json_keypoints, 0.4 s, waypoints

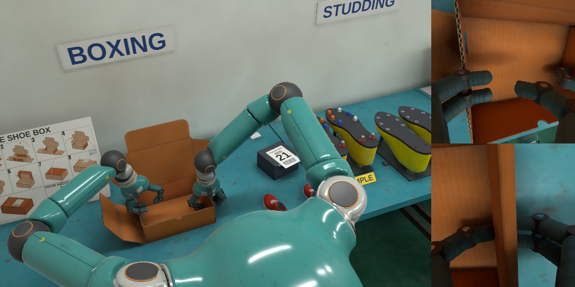R 494 -73 16, 18 -2 -98, -13 -99 0, 15, tips 0 -17 128, 12 15 128, -12 16 127. L 530 107 77, 3 -33 -94, -14 -94 32, 24, tips 0 21 130, 12 -20 131, -12 -20 131. Base. Camera -354 250 949, 74 -32 -59, -44 -90 -6
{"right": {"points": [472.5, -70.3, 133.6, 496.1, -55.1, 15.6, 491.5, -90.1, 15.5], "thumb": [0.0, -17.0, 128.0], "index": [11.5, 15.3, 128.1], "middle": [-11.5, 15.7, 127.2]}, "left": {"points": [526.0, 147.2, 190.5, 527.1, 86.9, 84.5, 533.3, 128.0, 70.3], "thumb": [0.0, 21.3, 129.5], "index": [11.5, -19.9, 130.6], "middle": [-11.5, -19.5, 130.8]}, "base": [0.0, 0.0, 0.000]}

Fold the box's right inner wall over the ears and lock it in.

{"right": {"points": [468.3, -73.7, 134.3, 495.8, -66.7, 17.2, 493.2, -86.9, 17.2], "thumb": [0.0, -0.4, 117.9], "index": [11.5, 4.0, 125.0], "middle": [-11.5, 4.1, 125.6]}, "left": {"points": [526.8, 149.1, 183.1, 526.6, 86.4, 78.2, 533.0, 129.2, 62.7], "thumb": [0.0, 21.2, 128.9], "index": [11.5, -22.9, 132.1], "middle": [-11.5, -21.8, 132.1]}}
